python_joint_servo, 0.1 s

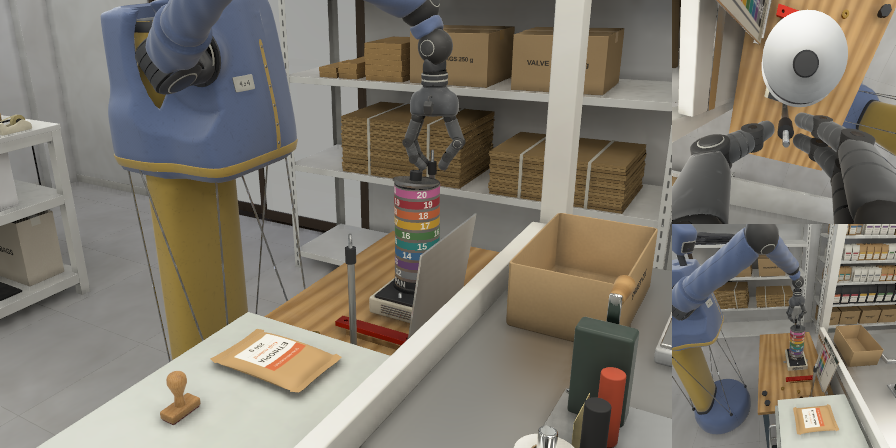R joints 128 18 -128 109 -57 26 -16, 721 -49 1103, 0 -1 -100, -98 -21 0, 25, tips 0 -24 176, 15 23 178, -15 24 178. Torso joints 726. Base. Camera 1409 -1474 1556, -53 77 -36, 83 55 -4
arm.servo_j([2.235, 0.321, -2.226, 1.899, -0.995, 0.460, -0.278])
arm.gripper.move(0.025)
arm.move_thumb(0.000, -0.024, 0.176)
arm.move_index(0.015, 0.023, 0.178)
arm.move_middle(-0.015, 0.024, 0.178)
torso.move(0.726)
base.move(0.000, 0.000, 0.000)

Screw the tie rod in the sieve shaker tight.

arm.servo_j([2.267, 0.296, -2.274, 1.904, -0.937, 0.478, -0.683])
arm.gripper.move(0.026)
arm.move_index(0.015, 0.024, 0.178)
